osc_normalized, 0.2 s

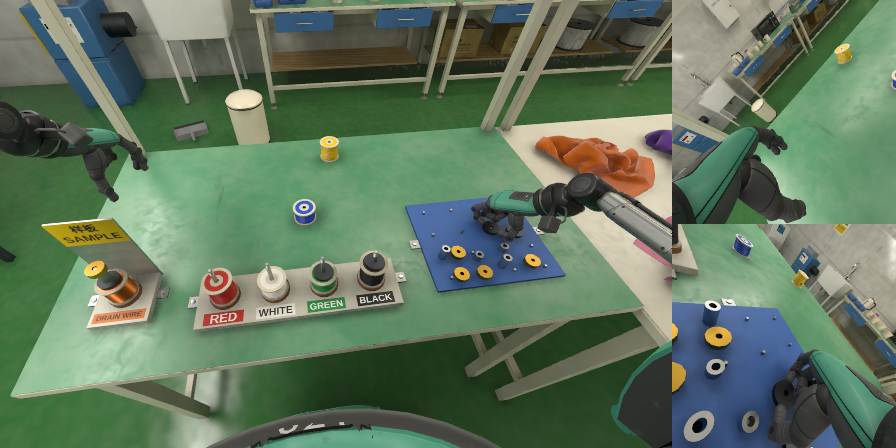R 480 -444 7, 0 0 -100, 83 56 0, 20, tips 17 22 106, 17 70 107, 6 44 70, -10 40 62, -21 39 56. L 585 343 169, 1 0 -100, -96 29 -1, 74, tips 15 -2 125, 23 -91 125, 7 -91 125, -10 -40 66, -22 -39 59. Base. Head -8 49. Camera 96 -11 569, 62 -9 -78, -13 -99 1

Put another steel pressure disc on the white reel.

[0.000, 0.005, 0.054, 0.000, 0.000, 0.000, 0.90, 0.000, 0.000, 0.000, 0.000, 0.000, 0.000, 0.000, 0.000, -0.011, 0.001, 0.000, -0.010, 0.000, 0.000, 0.000, 0.000, 0.000, 0.000, 0.000, 0.000, 0.000, -0.54, 0.000, 0.000, 0.000, 0.000, 0.000, 0.000, 0.000, 0.000, 0.000, 0.000, 0.000, 0.000, 0.000, 0.000, 0.000, 0.000, 0.000, 0.000, 0.000, 0.000]
